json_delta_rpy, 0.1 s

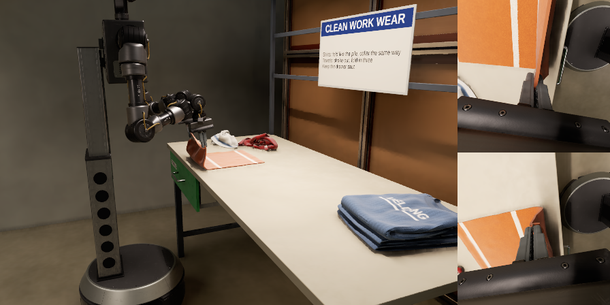R 370 -230 947, 15 -1 -99, -99 -4 -15, 3. L 367 30 948, 15 -2 -99, -98 14 -15, 3. Base. Camera -70 -1893 1340, 31 92 -24, 95 -32 -1

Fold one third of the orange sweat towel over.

{"right": {"position": {"x": -3.8, "y": 5.3, "z": 0.5}, "rotation": {"roll": 0.0, "pitch": 0.0, "yaw": 0.8}, "grip": 0.00}, "left": {"position": {"x": -7.1, "y": 4.9, "z": -0.1}, "rotation": {"roll": -0.5, "pitch": -0.1, "yaw": 0.9}, "grip": 0.00}, "base": {"forward": 6.1, "left": 0.0, "turn_left": -0.8}}
